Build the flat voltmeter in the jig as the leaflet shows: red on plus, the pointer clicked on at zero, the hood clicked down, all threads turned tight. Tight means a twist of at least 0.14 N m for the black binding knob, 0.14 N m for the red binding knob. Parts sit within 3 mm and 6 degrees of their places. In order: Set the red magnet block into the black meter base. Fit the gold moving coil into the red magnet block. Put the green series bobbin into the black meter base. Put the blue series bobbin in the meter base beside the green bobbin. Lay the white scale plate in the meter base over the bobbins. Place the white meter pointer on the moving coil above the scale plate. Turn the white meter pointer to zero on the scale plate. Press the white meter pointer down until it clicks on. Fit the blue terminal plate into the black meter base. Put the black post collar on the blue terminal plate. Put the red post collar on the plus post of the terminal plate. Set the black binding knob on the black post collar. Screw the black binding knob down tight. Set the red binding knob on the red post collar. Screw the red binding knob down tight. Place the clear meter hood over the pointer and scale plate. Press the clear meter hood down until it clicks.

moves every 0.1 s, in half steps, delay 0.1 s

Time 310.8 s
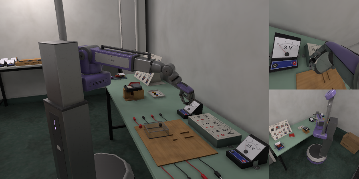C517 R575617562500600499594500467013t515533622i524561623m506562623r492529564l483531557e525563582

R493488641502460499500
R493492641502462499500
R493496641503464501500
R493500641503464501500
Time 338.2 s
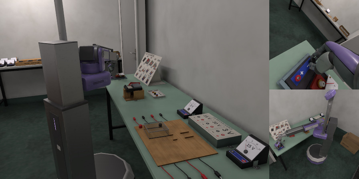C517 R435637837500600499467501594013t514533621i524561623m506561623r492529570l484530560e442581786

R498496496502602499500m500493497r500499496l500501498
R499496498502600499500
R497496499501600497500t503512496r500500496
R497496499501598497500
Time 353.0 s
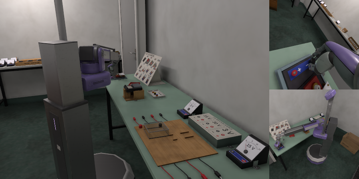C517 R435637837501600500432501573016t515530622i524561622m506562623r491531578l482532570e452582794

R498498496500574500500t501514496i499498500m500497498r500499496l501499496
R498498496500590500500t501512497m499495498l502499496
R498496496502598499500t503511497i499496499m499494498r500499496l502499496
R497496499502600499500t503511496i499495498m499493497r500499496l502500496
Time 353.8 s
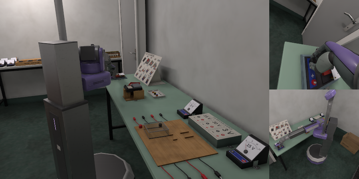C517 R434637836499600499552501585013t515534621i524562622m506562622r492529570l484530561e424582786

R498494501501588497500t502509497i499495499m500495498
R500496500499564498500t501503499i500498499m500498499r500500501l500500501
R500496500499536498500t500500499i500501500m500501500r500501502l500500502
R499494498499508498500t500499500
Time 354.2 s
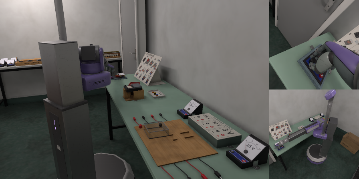C517 R434637837500600500585500553015t514533622i524562622m506563623r492529570l483530560e414582794

R499496498500486500500i500501500m500501500
R501496497500454500500t501500500i500501500
R501498497500426500500t500498500i500503500m500502500
R500498496500408500500t500498500i500502500
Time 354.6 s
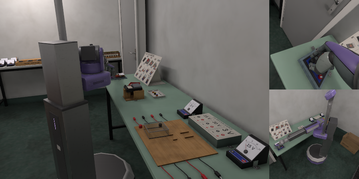C517 R434637837500600499567501575018t515532622i524564623m506565623r492530571l483530561e419582789

R503498497501402502500
R504496498501400502500t500498500r500500503l500500503
R504496498503402501500t500498500i500501500m500501500r500501503
R502496499503400501500r500501503l499502505
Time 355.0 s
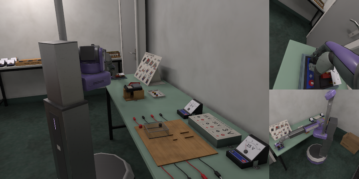C517 R434637836501600499504501600022t515529622i524566623m506567623r492530573l483530563e435582784

R502496499501400502500t500502500m500498500r499502505l499503508
R503494501501404502500t500505500i500498500m500495500
R502494499502410504500m500495500
R502496499502436504500t500504500i500497500m500495500
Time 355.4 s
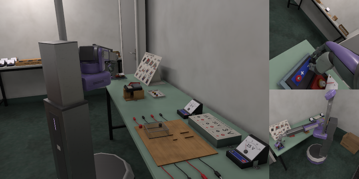C517 R435637837501600500440501580017t515532622i524565623m506563623r491532578l482532570e450582792

R500498500499464503500t500499500i500497500m500499500
R499498498498484501500
Ri500497500
Ri500497500
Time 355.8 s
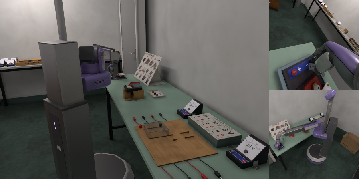C517 R435637837501600500428501569017t515531622i524562623m506563623r491532579l482532570e453582796

Rt500501500i500501500m500499500
Rt500506499i499499500m500496499r500499498l501500500
Rt500509497i499498499m500495498r500499496l501499496
R501498497t500506498m500496498
Rt500507498m500496498r500499496l501499496
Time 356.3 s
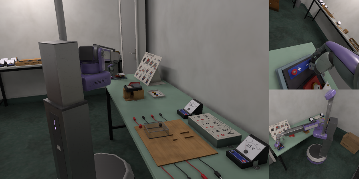C517 R435637837501600500428501569014t515532622i524562622m506562623r491531576l482531567e453582796

Rt500508498i499497500m500495498r500499496l502500496
Rt500508497r500499496l502500496
Rt500508497i499496499m500494498r500499496l501500496
Rt500509497r500499496l501499496
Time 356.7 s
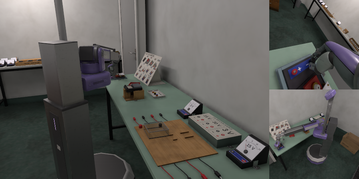C517 R435637837500600500428501569014t515533622i523562623m507562623r491530572l484531562e453582796

R501498497500504500500m499494498r500499496l500499496
R501498497500512500500i500496499r500499496l500500497
R501496497500532500500r500500496
R498496496500560500500t501510497r500500496l500501499
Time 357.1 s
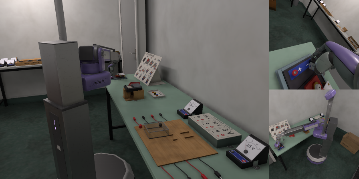C517 R435637837500600499436501576014t515533621i524562622m506562623r491529567l483531558e451582794

R498498496502582499500m500493497r500500496
R498498496502596499500t502511496i499495499m500492497r500500496
R498496496502600499500t502511496
R499496498500600500500
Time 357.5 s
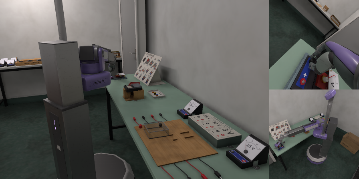C517 R435637837500600499493501600013t515533621i524561622m506562623r492529565l483531556e438582785

R499498498499600498500
R497498499501600497500
R497496499501598497500
R500496500501594497500
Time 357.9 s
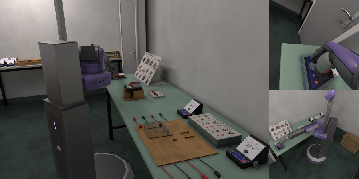C517 R434637837499600500559501581013t515533621i524561622m506562623r492529565l483531556e422582787

R500496500499580498500t501506498i500498499m500496498r500500499
R500496500499550498500t501500500i500501500m500500499r500500501l501500500
Rt500499500m500501500r499500500l500500499
R501496497499498498500i500501500r500500499l499500500
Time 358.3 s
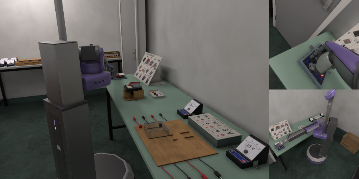C517 R434637837500600500585500552016t514532622i524562622m506563623r492529565l483531556e414582794

R501498497499470498500i500501500m500501500r500500499l500500501
R501498497500438500500t500499500i500501500l500500501
R500498496500416500500t500497500i500503500m500503500
R500496496500404500500t500497500i500502500
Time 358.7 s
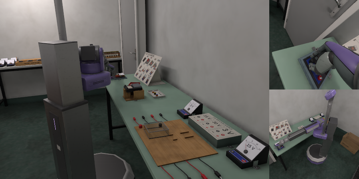C517 R434638837500600499561500580019t514530622i524564622m506565623r492529565l483531556e421582788

R503496497501400502500
R504496498501400502500m500501500r500500502l500500502
R504496498501400502500i500501500m500501500r500500503l500500505
R503496501501398502500r500502509l500500507
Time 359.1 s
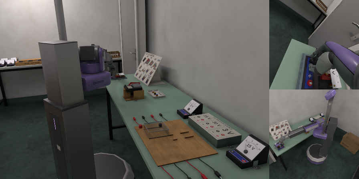C517 R434638836501600499495501600023t514528622i524565622m506567623r492529567l482531558e437582784

R503496501501400502500t501503501i500500501m500496500r500503511l500501513
R502496499502404504500t501504501i500498501m500495500
R502496499502422504500t500505500i500496500m500495500
R500496500501450502500t500506500i500494499m500497500
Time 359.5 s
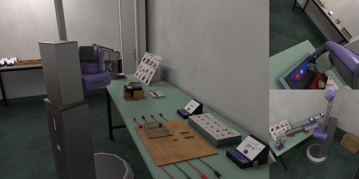C517 R435638837501600500436500577017t515532622i524564623m506563623r492532578l482532570e451582793

Rt500501500i500494499m500500499
R499496498499502503500t500503499i499498500m500498499
R498496496499530503500t500508496i499497499m500495498r500499498l500500499
R500498496500562500500t501511495i499496499m500494498r500499496l501499496
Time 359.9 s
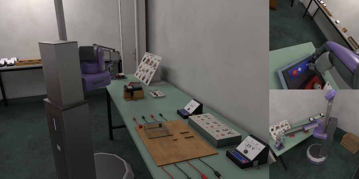C517 R435637837500600500435500576015t515532622i524562623m506562623r492532578l482532570e452582794

R500496496500584500500t501509497m500496499l502499496
R498496496500596500500t502509497m500494498r500499496l502499496
R497496499502600499500t502510497i499495499r500499496l502500496
R497496499501600497500t502512496m500493497r500499496l501499496
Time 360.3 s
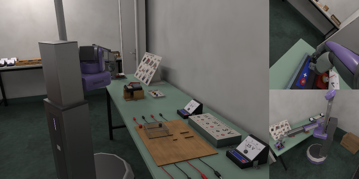C517 R435638836500600499493501600013t514533622i524561623m506562623r492530574l484531565e438582785

R497496499501600497500t503513496i499494499m499492497r500499496l501499496
R497496499501602497500r500499496l500499496
R497496499501600497500r500499496
R498496501501596497500r500499496
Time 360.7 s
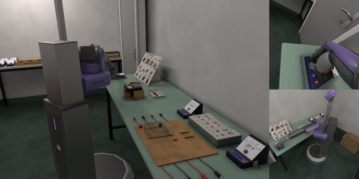C517 R434638836499600499559501580012t514534622i524561623m506561623r492529569l484530560e422582787

R500494500501578497500t502506498i499497500m500496499r500500499
R500494500499550498500t501500500i500501500m500501500r500501502l500500501
Rt500499500
R499496498500496500500i500501500m500501500
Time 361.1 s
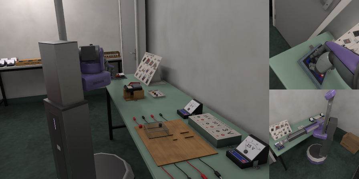C517 R434637837500600499585501552015t514532622i524562623m506563623r492530570l483530560e414582794

R501496497500470500500t500500499i500501500
R501498497500440500500t500499499i500501500m500501499
R501498497500416500500t500495499i500505500m500505499
R501498497500404500500t500495500i500504500
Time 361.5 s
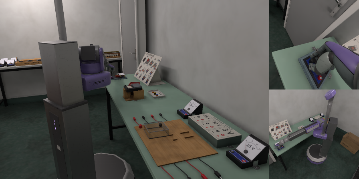C517 R434638837500600499560501580019t514530621i524564623m506565622r492530570l483530560e421582788

R503496497503402501500t500497500m500503500r500500501l500500502
R503496497503400501500t501500501i500502500r499501503l500501505
R504496498501400502500m501499501
R503496501501400502500r499501503l499502506
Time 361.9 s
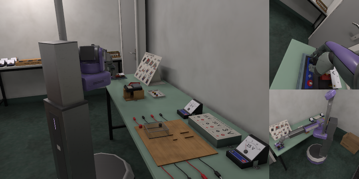C517 R434638836501600499495501600025t515528622i524567623m506568623r491531573l483530564e437582785

R503496501502400504500t500503500i499496500m501498500r500501505l499502507
R502496499502404504500t500505500i499495500m500495500
R502496499501422502500t500505500i500495500m500495500
R499496498501450502500t500504500i500495499m500495500
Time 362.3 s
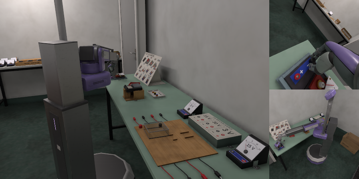C517 R435638837501600500436501577017t515531622i524563623m506563623r491532578l482532570e451582793

R501496497499474503500t500499500i500495499m500495500
Rt500502499i500499500m500499499
Rt500507497i499498499m500497498r500499498l501500500
R499496498500500500500t501514496i499496499m499496498r500499496l501499497
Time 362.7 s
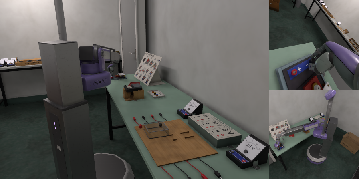C517 R435637837500600500428500569015t516531622i524562623m507562623r491532578l482532570e453582796

R499496498t501515495i499493498m499494497l502499496
Rr500499496l502499496
Rt500512495m500493497r500499496l502500496
Rt500512496r500499496l501499496
R499494498r500499496l501499496
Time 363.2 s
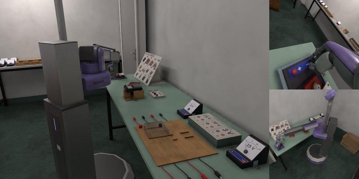C517 R435638837500600500428500569013t516533622i524561622m506561622r492530573l484531564e453582796

Rr500499496l500499496
Rm500494498r500499496
Rr500499496l500501498
Rr500499496
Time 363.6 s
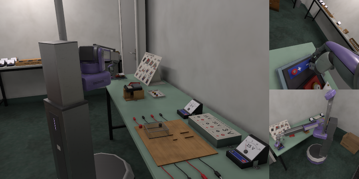C517 R435637837500600500428500569013t515533622i524561622m506561623r492529568l483530559e453582796

R499496498500508500500
R499496498500520500500r500500496l500501499
R498496496500546500500
R498496496500574500500
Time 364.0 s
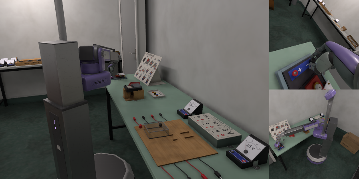C517 R435638837500600499439501579013t514533622i524561622m506561623r492528565l483531557e450582793

R500496496502592499500
R498496496502598499500
R498496496502600499500
R497496499501600497500
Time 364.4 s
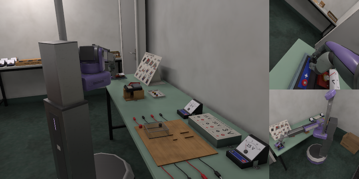C517 R434638837499600499502501600013t513533622i524560622m506562623r492528565l483531557e436582784

R497496499501600497500t504512496m499492497r500500498l501500500
R499494498501600497500
R499494498501598497500
R500494500501590497500t503509497i499496499m500494498
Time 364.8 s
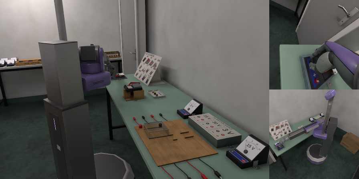C517 R434638837499600499565501576013t514533622i524561622m506562623r492528564l483531556e420582788

R500494500499566498500t500503499i500498500m500498499r500500499
R499494498499536498500t499500500i500501500m500501500r500500501l500500501
R499496498499508498500t499499500
R501496497500486500500t500499500m500501500
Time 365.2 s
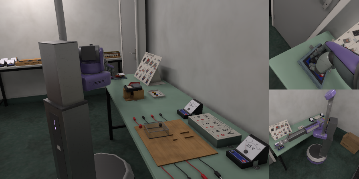C517 R434637837500600500585500553016t513532622i524562623m506564623r492528565l483531557e414582794

R501496497500454500500i500501500r500500499
R501498497500426500500t500497500i500503500m500503500r500500499
R500498496500408500500t500497500
R503496497500402500500t500497500r500500501l500500501
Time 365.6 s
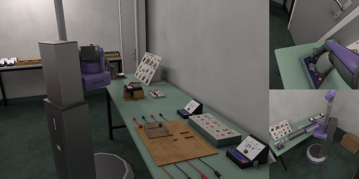C517 R434638837500600499554501584021t513530622i524565622m506566623r493528565l483531557e422582787

R503496497501400502500t501498500i500502500r500500504l500499505
R504496498501400502500r499502509l500499507
R504496500501400502500l499501507
R504496500503398501500t501502500m501497499r499503508l499502510
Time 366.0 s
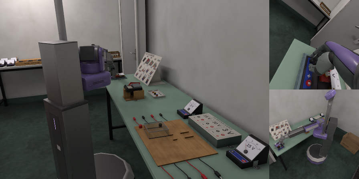C517 R434637836501600499486502599024t514528622i524566622m506567623r492530573l483530563e439582785

R502496499502402504500t501505500i499498500m501494499
R502496499502410504500
R502496499501436502500t500505500m500495500r500500501
R502496499501462502500t500499500i500498500m500501500
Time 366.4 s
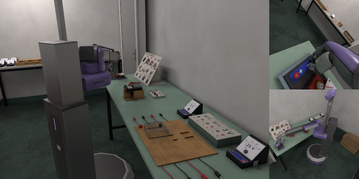C517 R435637837501600500433500574017t515532622i523565622m507562623r491532578l482532570e452582794

hold
R499498498i500498501
Ri500498500
Ri500496500
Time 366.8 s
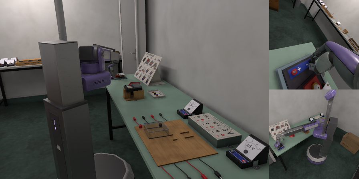C517 R435637837500600500428500569018t515530622i524563623m507564623r491532578l482532570e453582795

Ri500496499
R501498497500498500500t500503499i499500500m500499500
R501496497500504500500t501508498i499499500m500497499r500499497l501500498
R501496497500516500500t501512496i499496499m499495498r500499496l502499496
R499496498500528500500t501510497r500499496
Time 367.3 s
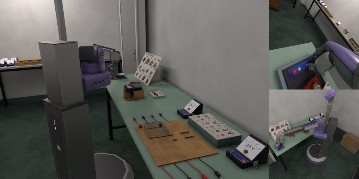C517 R435637837500600500429500571016t515532622i523563623m507563623r491531577l482532569e452582795

R499496498500536500500t501511496i499493498m499494497r500499496l502500496
R499496498500538500500t502513495i499492498m500493497r500499496l502500496
R499496498502538499500t502515494r500499496l501499496
R499496498502540499500i499492498r500499496l501499496
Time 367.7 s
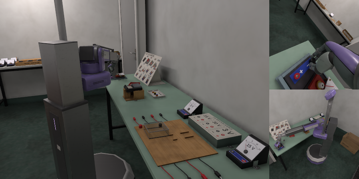C517 R435637837500600500449500586013t514533621i523561622m506562622r492530573l484531564e448582790

R498496496500540500500t503516494r500499496l500499496
R499496498500538500500m500492497r500499496
R499496498502538499500t503517494i498491498r500499496l500500498
R499496498502540499500t504520492i498490497m499490496r500500496
